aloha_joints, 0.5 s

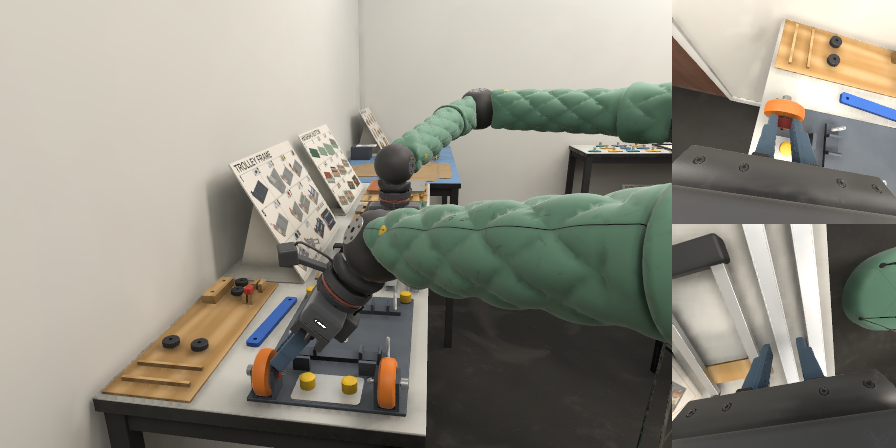R joints 92 42 -101 111 -92 80 -21, 715 -130 842, 0 0 -100, -100 0 0, 34. L joints 99 60 -112 113 51 -55 -111, 831 333 868, 63 0 -78, 0 -100 0, 19. Torso joints 581. Base. Camera 645 860 1218, 19 -94 -29, -98 -19 -3
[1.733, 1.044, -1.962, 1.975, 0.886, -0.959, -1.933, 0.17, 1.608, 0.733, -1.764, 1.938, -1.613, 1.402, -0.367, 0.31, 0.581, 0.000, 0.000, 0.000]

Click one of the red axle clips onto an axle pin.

[1.741, 1.045, -1.958, 1.977, 0.910, -0.969, -1.949, 0.00, 1.610, 0.735, -1.763, 1.943, -1.613, 1.403, -0.364, 0.31, 0.581, 0.000, 0.000, 0.000]
